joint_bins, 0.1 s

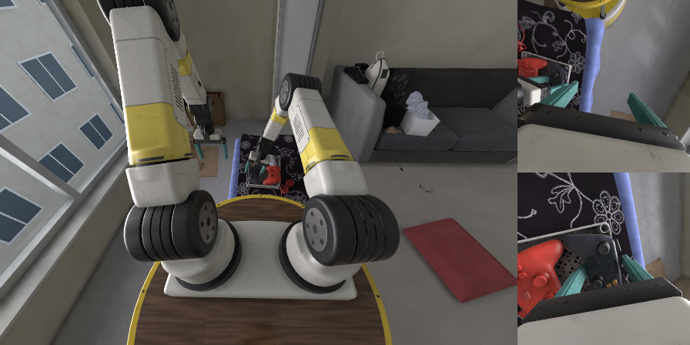R joints -8 74 1 83 18 21 -5, 642 46 63, 3 29 -96, 6 95 29, 80. L joints 2 39 -9 110 -6 29 -4, 566 234 260, 0 0 -100, 0 100 0, 110. Camera -56 2 840, 67 1 -75, 2 -100 0

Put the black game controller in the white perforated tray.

128 125 128 131 128 128 128 185 128 128 128 128 128 128 128 255
